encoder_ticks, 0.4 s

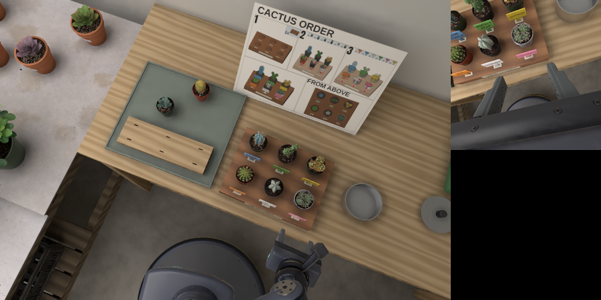R joints 54 -10 110 27 55 -53, 322 -216 178, 56 -12 -82, -21 -98 1, 62. Torso joints 393. Base. Camera 279 -49 1048, 26 6 -96, 21 -98 0
2661,1938,3301,2360,2676,1444,62,393,0,0,2048

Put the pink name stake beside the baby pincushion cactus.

2673,1927,3294,2358,2699,1442,62,393,0,0,2048
